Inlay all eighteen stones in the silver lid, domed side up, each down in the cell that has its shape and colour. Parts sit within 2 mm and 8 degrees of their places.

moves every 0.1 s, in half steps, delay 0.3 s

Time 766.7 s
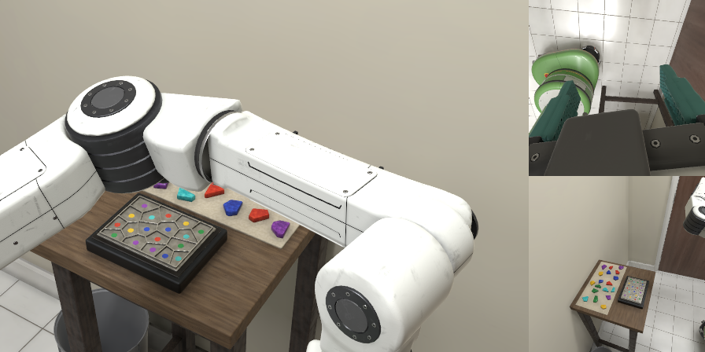C539 R525650334500600500597500478094e469603393

hold
B501500500
B505500501
B511501503
B516501504
B520502505
B524502507
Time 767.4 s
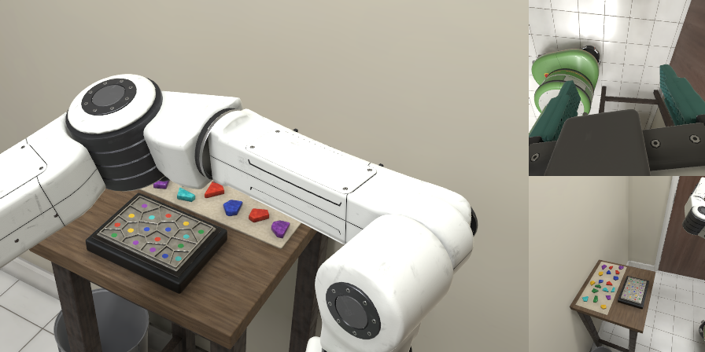C539 R525650336500600500598500478094e469603396

B529502508
B532502508
B535503509
B538503510
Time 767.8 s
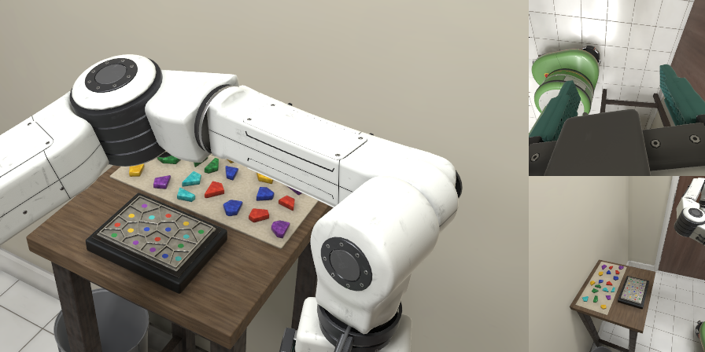C539 R525650350500600500598500480094e468603408

B540503510
B540503511
B540504511
B541504511
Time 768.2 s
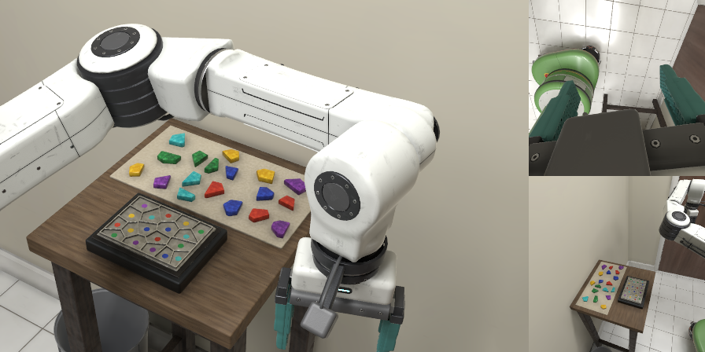C539 R525650370500600500599500483094e466603427

B540503510
B538503510
B535503509
B533503509
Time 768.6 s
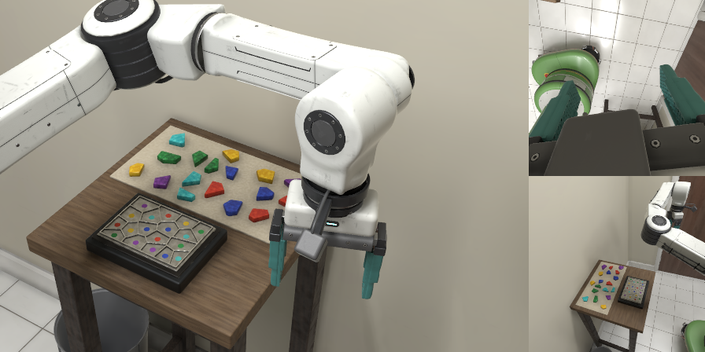C539 R523650393500600500599500486094e462603447

B530502508
B525502507
B521501505
B516501504
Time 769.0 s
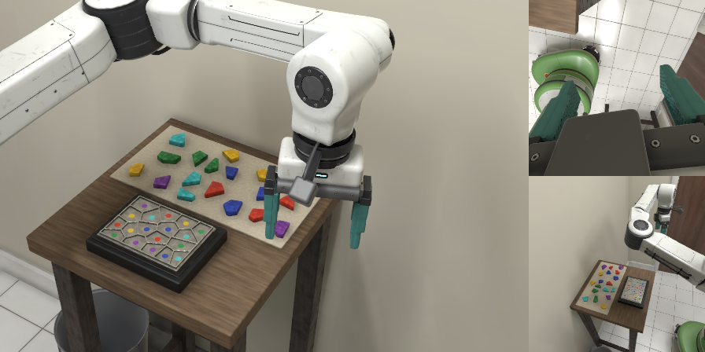C539 R521650411500600500599500489094e459603464

B512501503
B507501502
hold
hold
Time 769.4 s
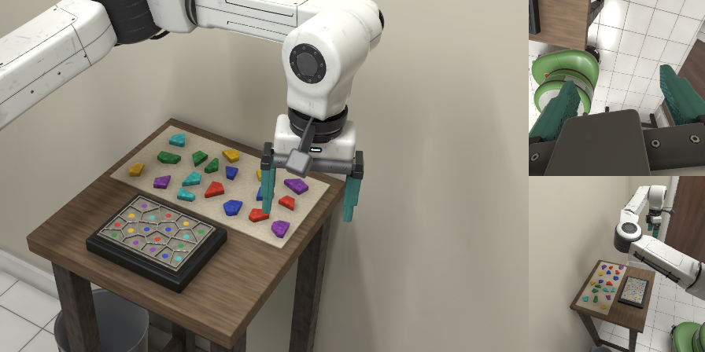C539 R520650421500600500600500490094e457603473

hold
hold
hold
R497512503500502500500
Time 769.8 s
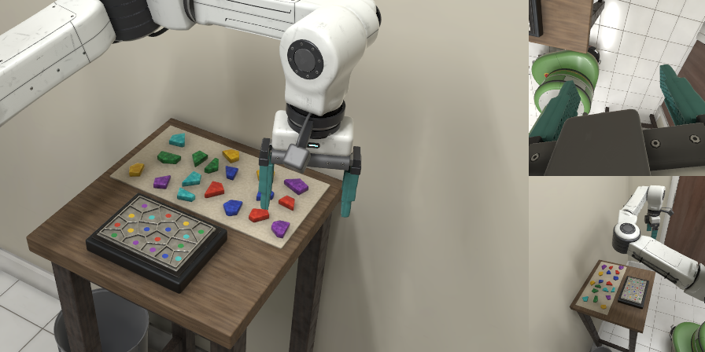C539 R520650421500600500600500490094e457603473

R491524508500504500500
R475534521500508500500
R457536533500510500500
R437532550500512500500
R424528561500512500500e419518560
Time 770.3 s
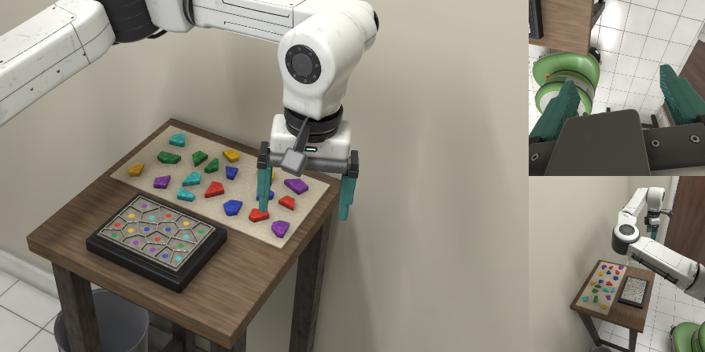C539 R519654423500600500599500488094e455606476

R409522571500512500500e402514561
R398518575500512500500e387512558
R390514574500512500500e375512553
R386512572500512503500
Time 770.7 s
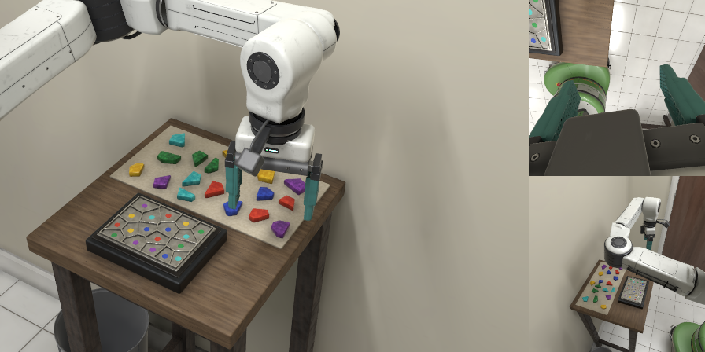C539 R505660434500600500598500480094e439610488

R386508567500514503500
R391506557501512502500
R404502547501510502500e382510512
R420500536500510503500e402504504
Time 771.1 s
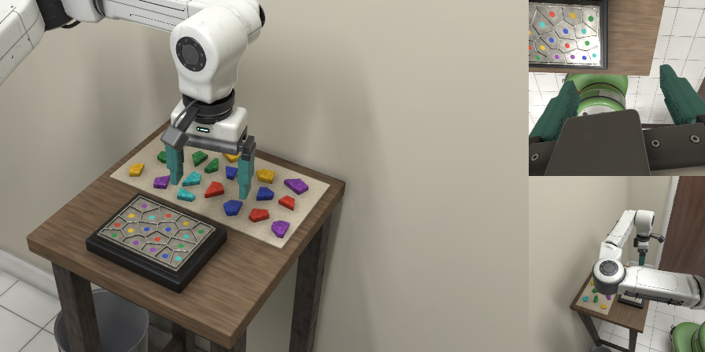C539 R482663449500600500596500471094e411613497

R441500523498508501500
R462500514500504500500
R481500505
hold
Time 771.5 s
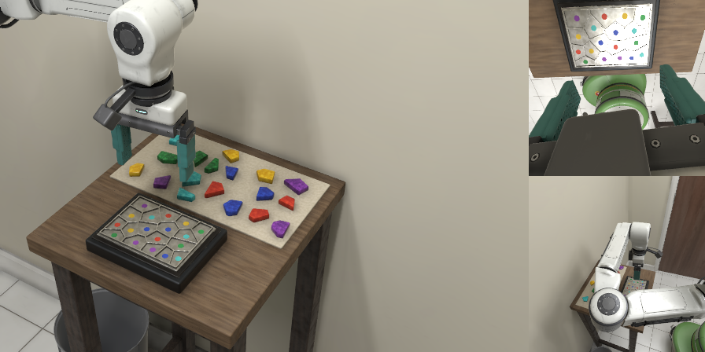C539 R462664458500600500593500463094e390616498

hold
hold
R501506510501500502484
R502514522501498502468
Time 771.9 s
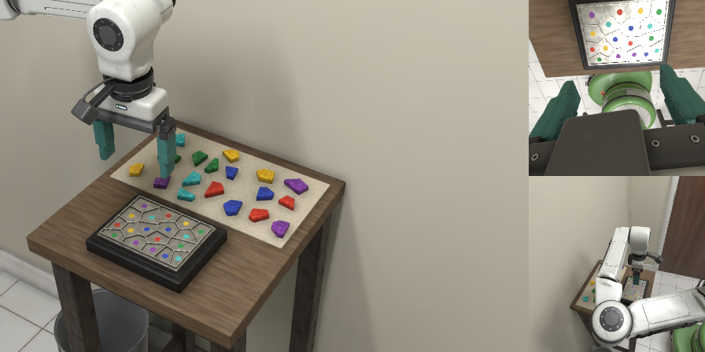C539 R459664459500600500593500462094e387616498

R502528537500494500500
R504540551500492500460
R503552566500490500461
R505562577500490500460
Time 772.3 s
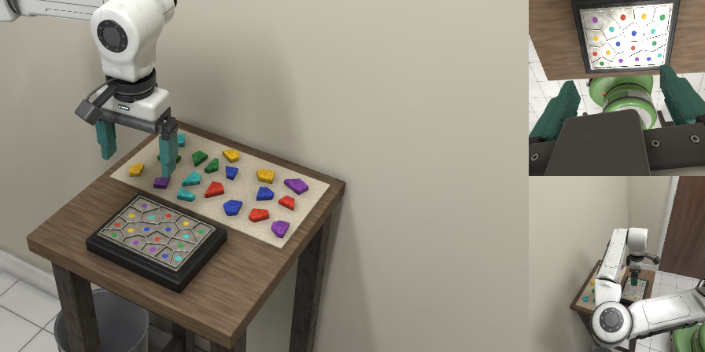C539 R459667463500600500593500464085e385618498

R505568584500490500500
R505572587500490500500e483536496
R504570583500490500500e489530496
R505566574502490499500e492534496
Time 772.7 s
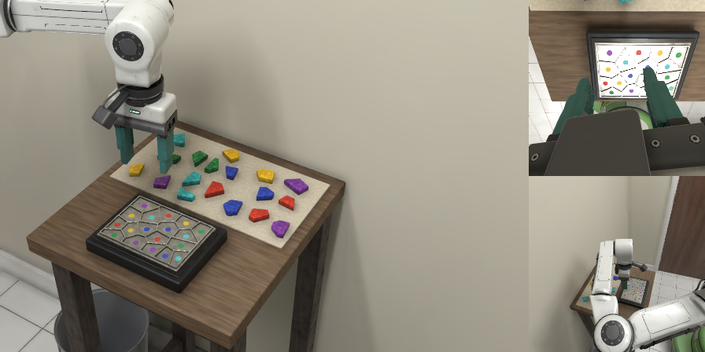C539 R460680479499600500596501471049e380627498

R505558561502490499500e497532497
R501548548500492500500e500526497
R503536531500494500500e502516499
R501526517502496499500
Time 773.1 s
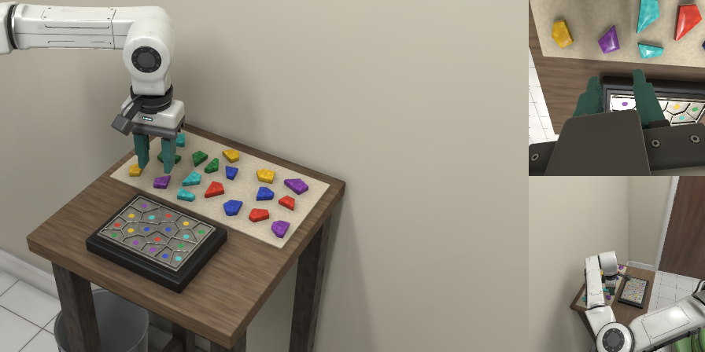C539 R460694495499600499598501478036e378634497

R501512507
hold
hold
hold
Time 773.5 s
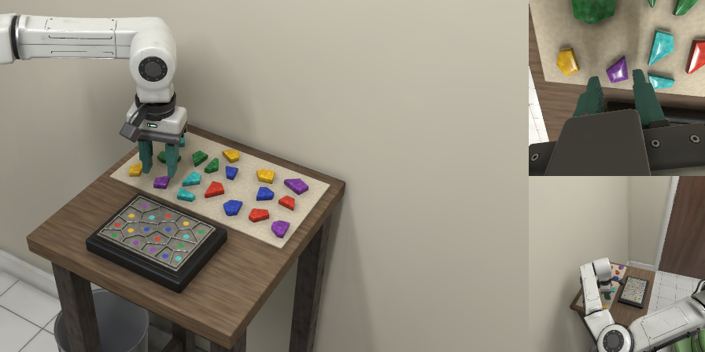C539 R461700499500600500598500481036e378637496

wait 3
R502498499
hold
R500498500
hold
hold
R500516500
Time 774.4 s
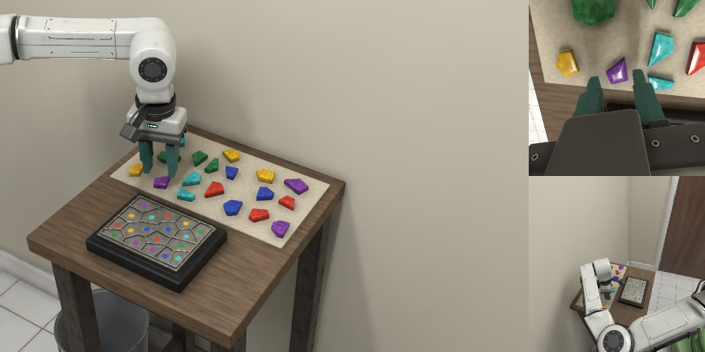C539 R461700499500600500598500481036e378637497

R500532500
R500534500
R500524500
R500512497
R500504497
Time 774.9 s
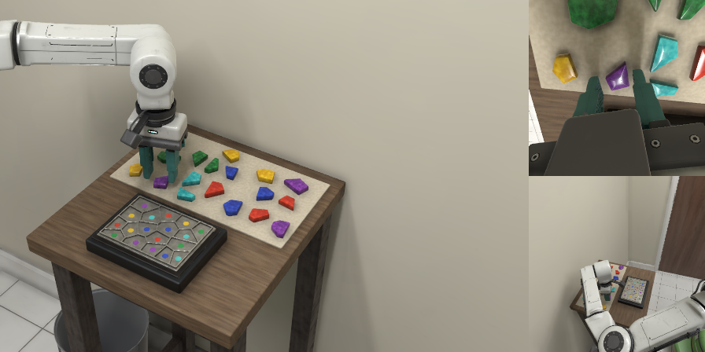C539 R461705499500600500598500481036e379640496

hold
R500500500500500500486
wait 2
R500498500
hold
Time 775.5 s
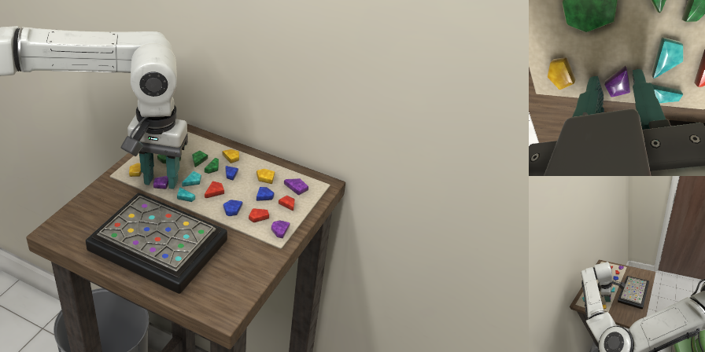C539 R461707499500600500598500481036e379641496

hold
hold
hold
R500486500500500500496
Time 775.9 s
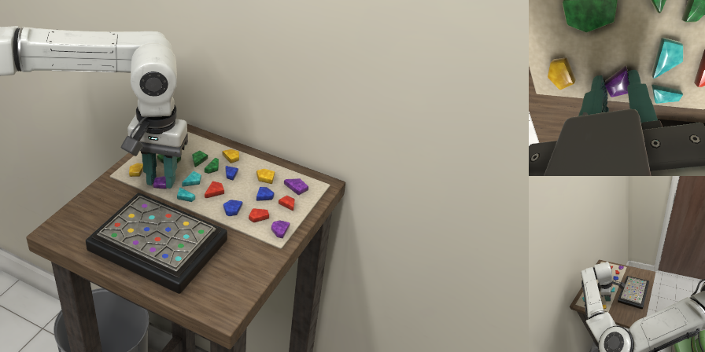C539 R461707499500600500598500481026e379641496

R500472497
R500460482500504500500
R501456460500510500500e501472504
R502458431500516500500e507472505
R504464405498522501500e515478506
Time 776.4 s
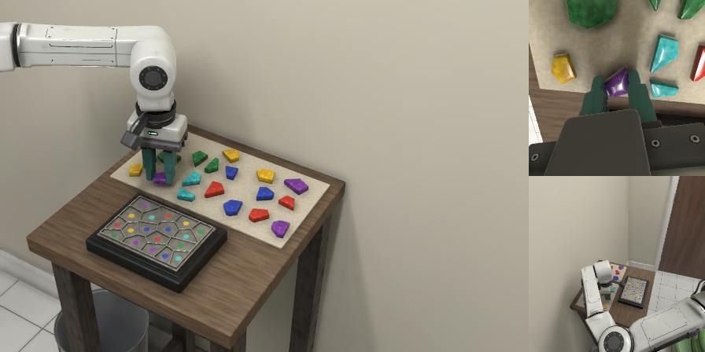C539 R461701497500600500598500479026e378639496

R504472387498524501500
R505482378498526501500
R505490381500526500500
R504496390500526500500e552500506
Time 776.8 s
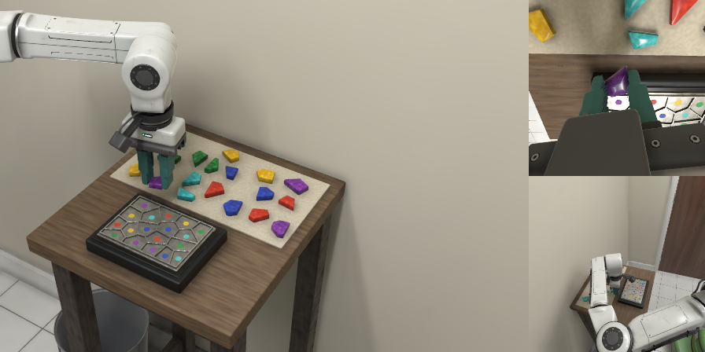C539 R462694480500600500594500466026e381634497

R503502407498524501500e551502504
R502506425498520501500e548506501
R502510449500514500500e534510500
R501512470500510500500e518512500
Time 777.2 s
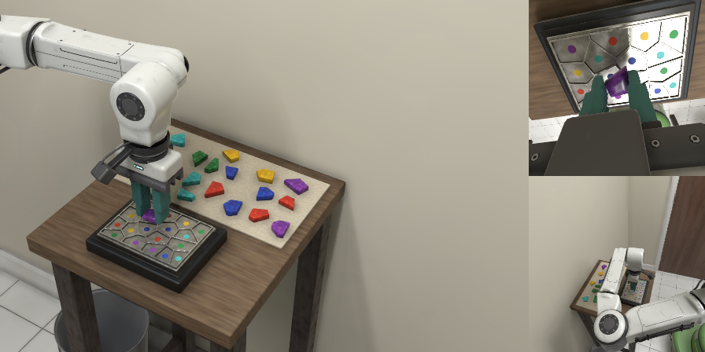C539 R463693457500600500586501449026e392634498

R503508487e508506501
R502502496
hold
hold
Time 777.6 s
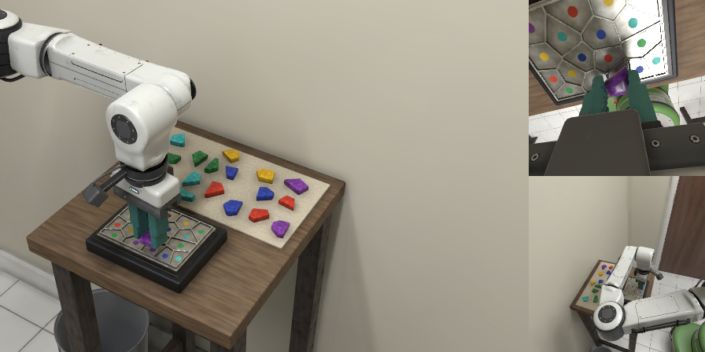C539 R463695449499600500582501442026e397636498

R498508501
R498514501500502500500
R500514500
R502512499
R500510500
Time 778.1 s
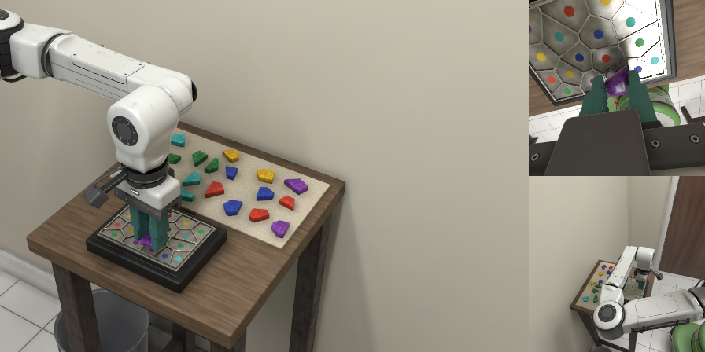C539 R463696449499600500582501442026e397637498

R500506500500500500510
R500502500500500500503
R500502500
hold
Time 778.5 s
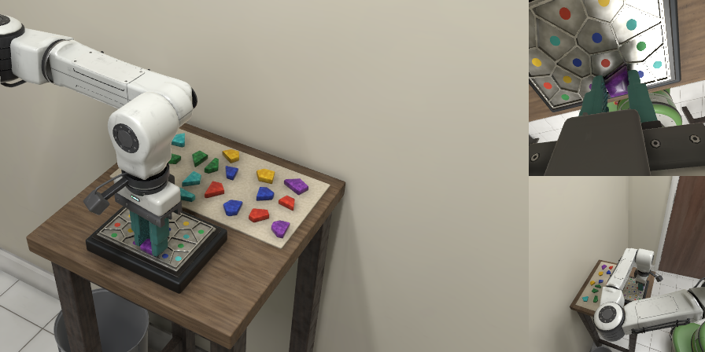C539 R463699449499600500581501442026e397638498

hold
hold
hold
hold
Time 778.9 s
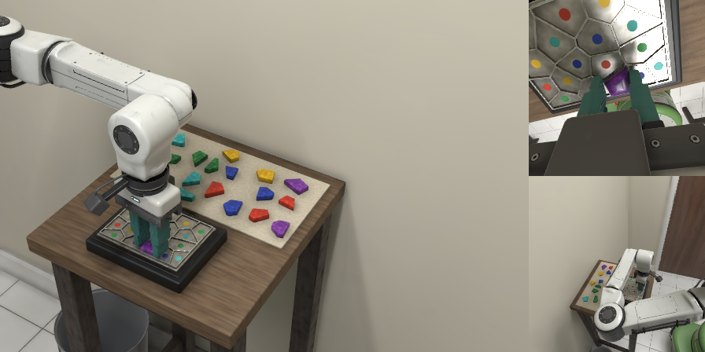C539 R463699449499600500581501442029e397639498

R500486500
R501474502500502500500
R503470513500514500500
R506474526499530498500
R511482548500546500500
R514490564500560500500e476476502
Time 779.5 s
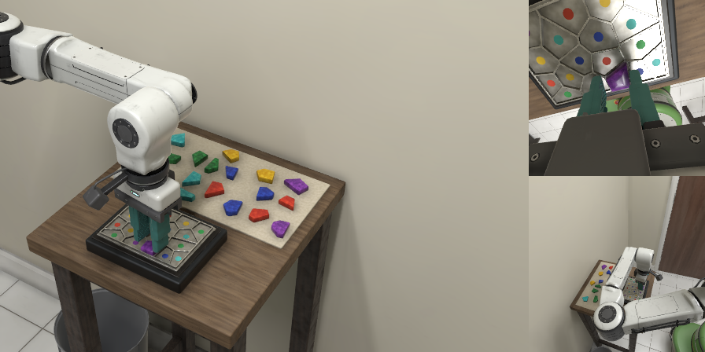C539 R463695450499600500579501438029e397636498

R516498575500572500500e473478502
R517504580500578500500e477486501
R518510581500580500500e484492500
R519512578502580499500
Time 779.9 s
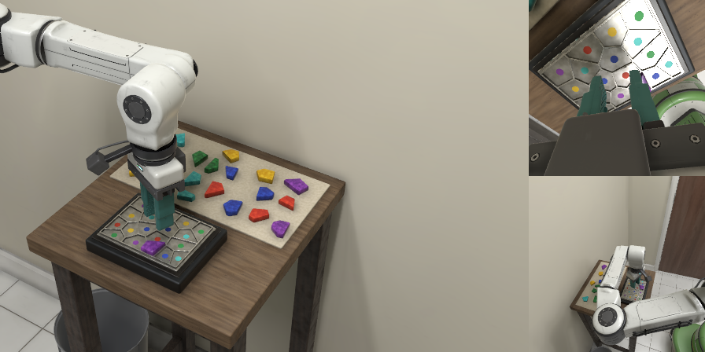C539 R466693463500600500547500412029e392632499

R518514574502580499500
R515516568500578500500
R513518557500572500500e503500500
R510518544502564499500
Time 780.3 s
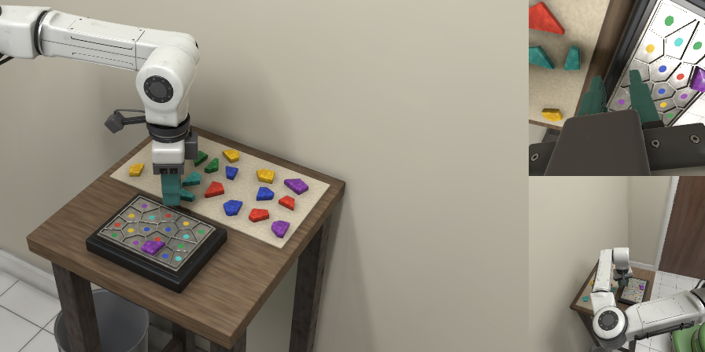C539 R470695479500600500491500400029e390631499

R506516529502548499500
R503514516500530500500
R501508504500514500500
R500502500
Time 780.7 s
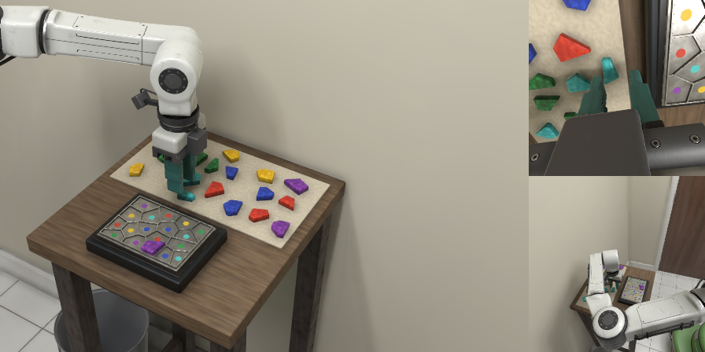C539 R472699489500600500449500414029e390632499

hold
hold
hold
R500516500
R501532502
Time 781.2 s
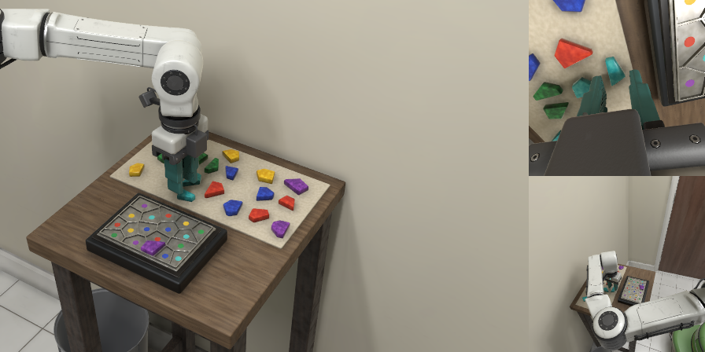C539 R472700490500600500443500418029e390633499

R501534502
R500524500
hold
R500504500
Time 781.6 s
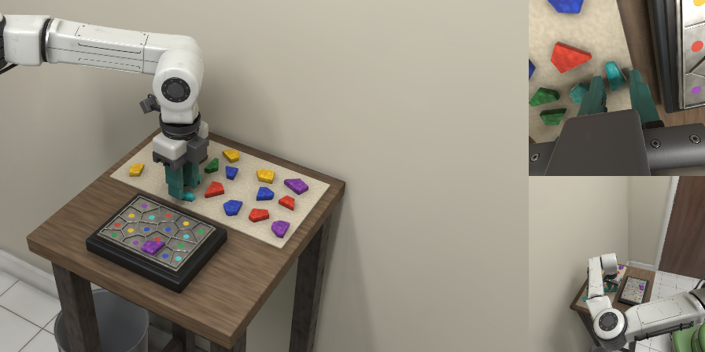C539 R472705490500600500443500418029e390636498

hold
R500500500500502500485
hold
hold
hold
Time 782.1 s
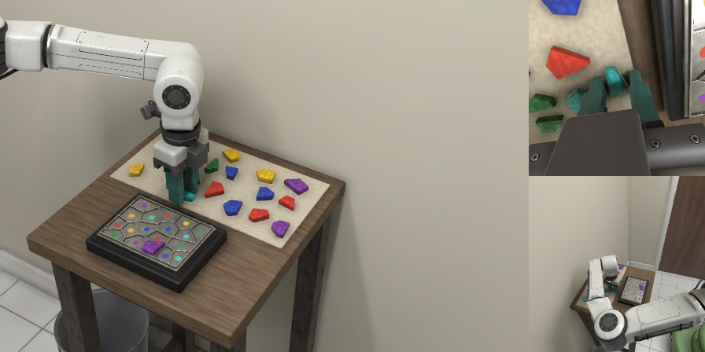C539 R472707490500600500443500418029e390637498

hold
hold
R502498499500500500494
hold
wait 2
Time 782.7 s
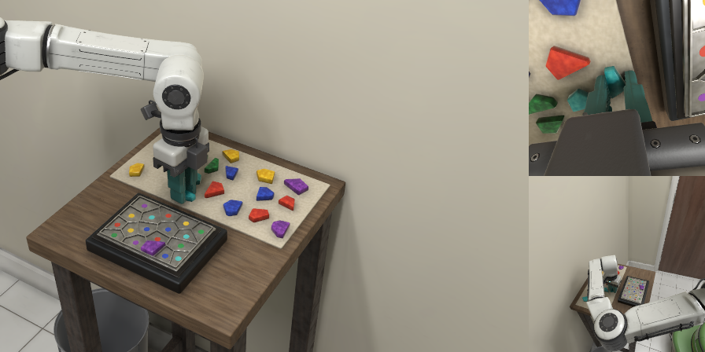C539 R472707490500600500443500418020e391637498

R499488498
R499474498500502500500e501480502
R500460487500516500500e503466503
R501454467500534500500e505466503
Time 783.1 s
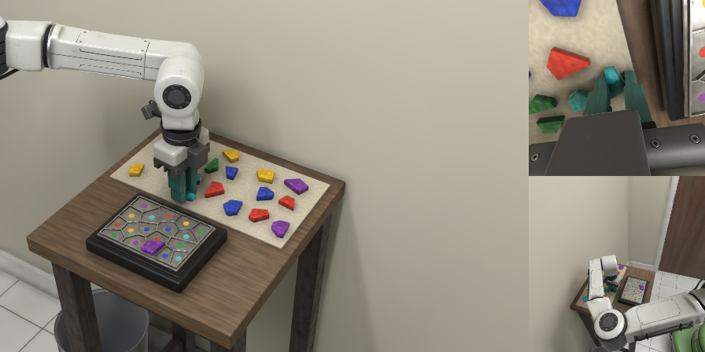C539 R472705490500600500443500418020e391637498

R501456439500554500500
R502460415500570500500
R505470397500582500500
R504480390500588500500e548488499
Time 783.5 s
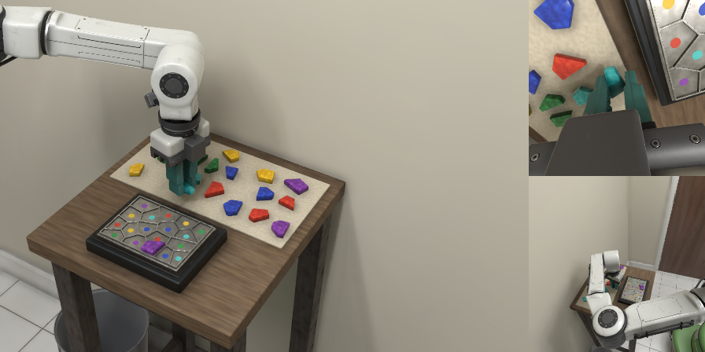C539 R472697483500600500425500433020e391630499

R504490392500592500500e551488499
R503498401498590501500e556490498
R503504414498582501500
R502508431500570500500
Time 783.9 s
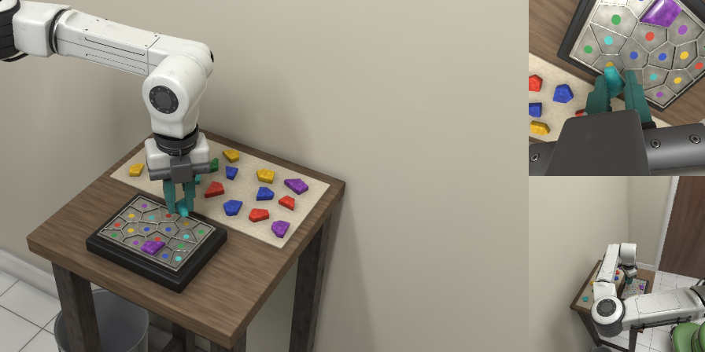C539 R473693461500600501400500491020e400627499

R501510455500552500500
R501514473500534500500
R500508487500516500500
hold
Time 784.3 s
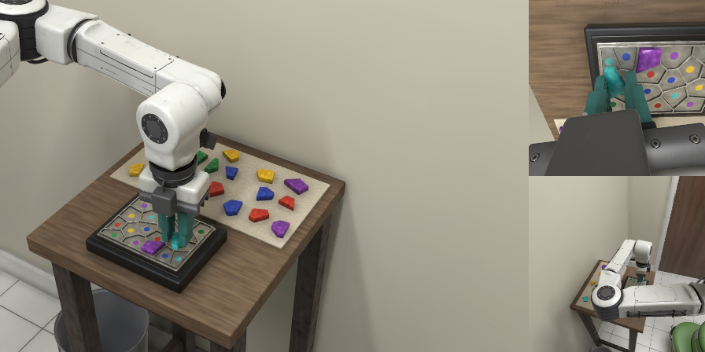C539 R474694446500600500409500541020e410628498

hold
hold
R501506502
R501514502
R501516502
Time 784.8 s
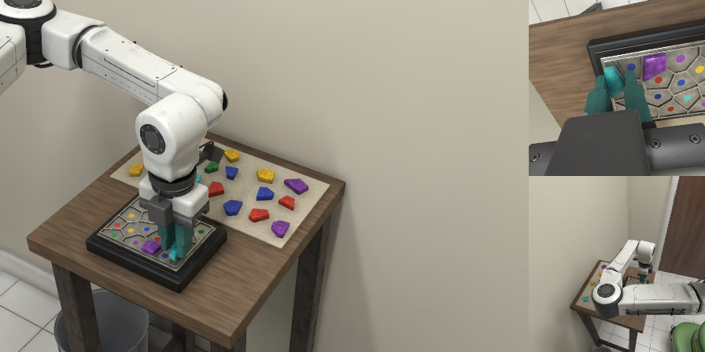C539 R474695445500600500412500547020e411629498

R501512502
R500508500
R500506500498500501510
R500504500498500501503
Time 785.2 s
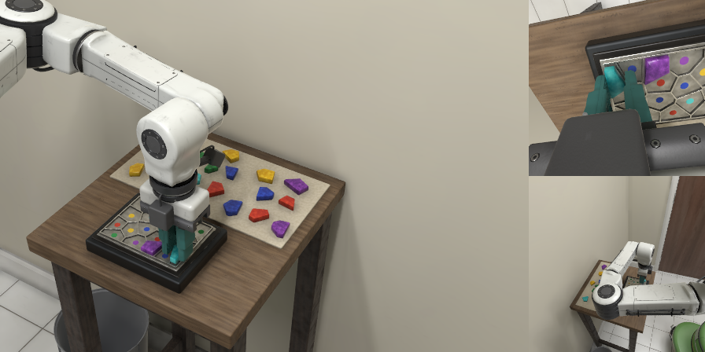C539 R474698445500600500412500547020e411631498

R500502500500500500500
hold
hold
hold
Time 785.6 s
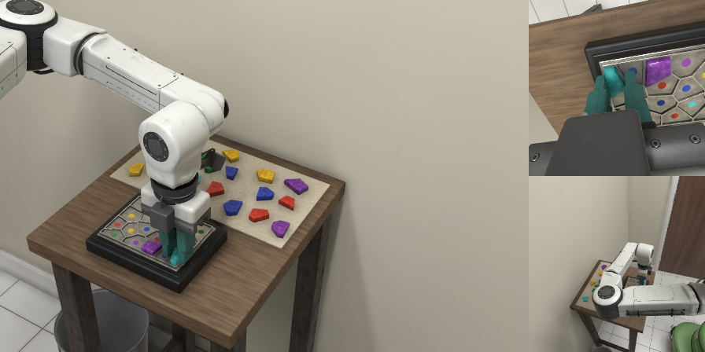C539 R474699445499600500412500547020e411631498

hold
hold
R502486499
R500474503500500500516
R495470522
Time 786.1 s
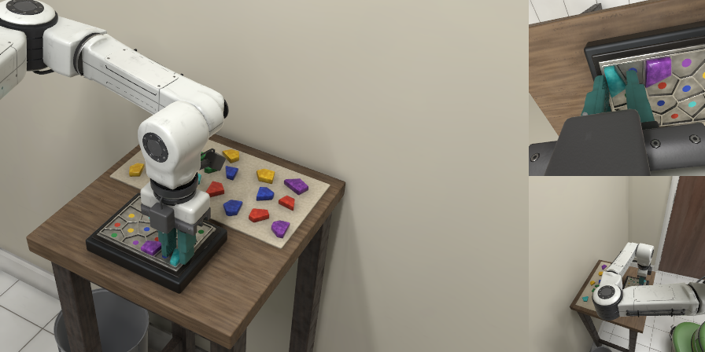C539 R474699445500600500412500547023e411631498

R493474548500500500528e461476507
R489482574500502500500e440476509
R486488595
R483496611500502500500
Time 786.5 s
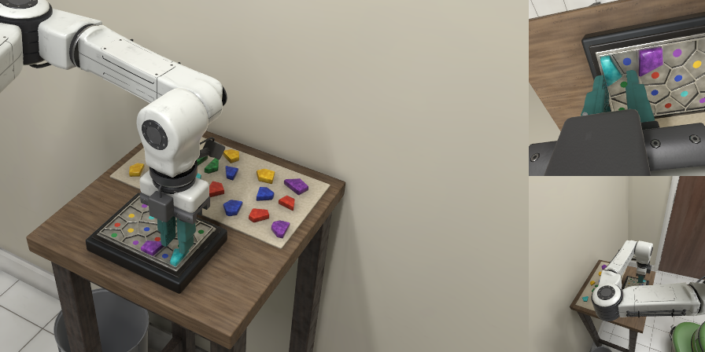C539 R473694450500600500412500547032e407628498

R483502616500502500500
R481504618500502500500e441498498
R481506618500504500500e451496497
R482510619e461500497
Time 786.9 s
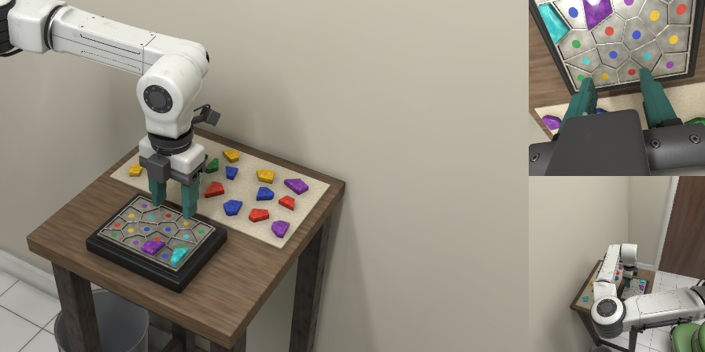C539 R470693472500600500413500549051e392626499

R481514618502502499500e471510496
R483514611502502499500e482512497
R485516601e492510499
R488516586500502500500e500508500
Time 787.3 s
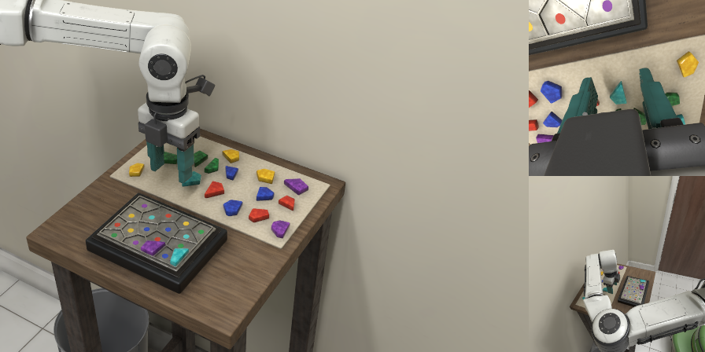C539 R466695497500600499414500551051e384627498

R490514569502504499500
R493512545
R495516525
R499508511
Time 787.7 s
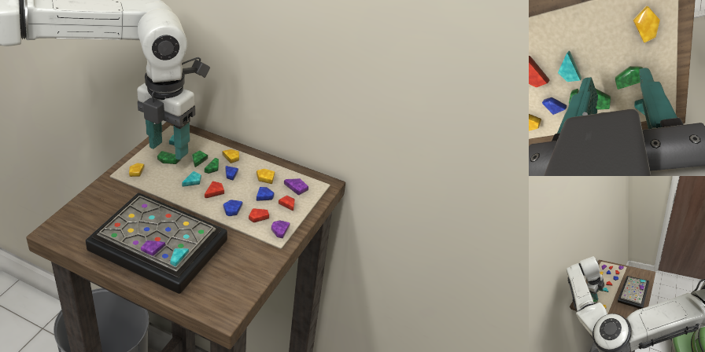C539 R462699517501600499415501553051e383629498

hold
hold
R500498500
hold
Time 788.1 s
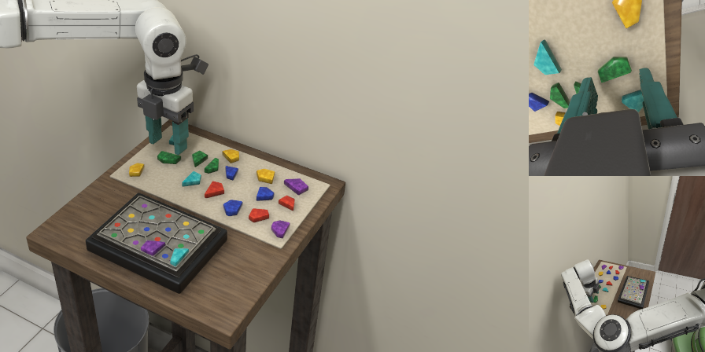C539 R462700519501600500415501553051e383631498

R501504502
R504512499
R504518499
R503522500
R503524500
R502522499
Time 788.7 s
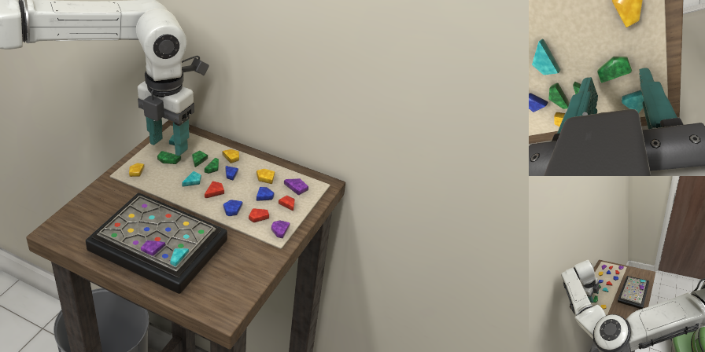C539 R463702519501600500415501553051e384632498

R500514500
hold
hold
R500498500500498500485
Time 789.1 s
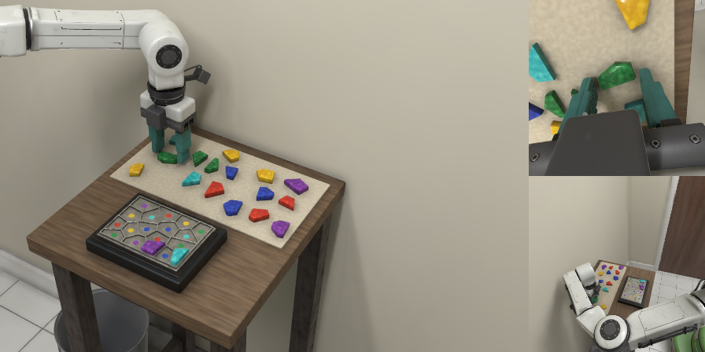C539 R463707520501600500415501553051e384635498

hold
hold
hold
hold
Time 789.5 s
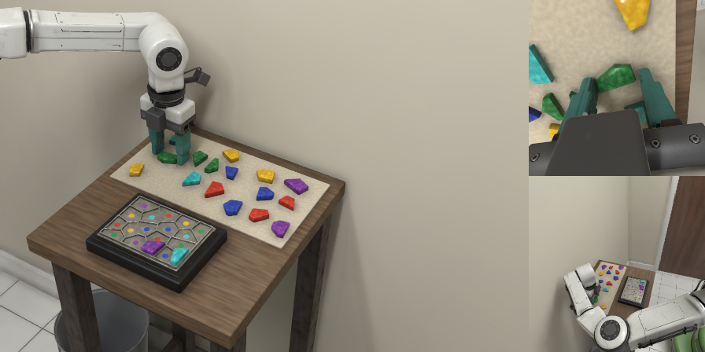C539 R463707520501600500415501552051e384635498

hold
R500500497501500502494
hold
hold
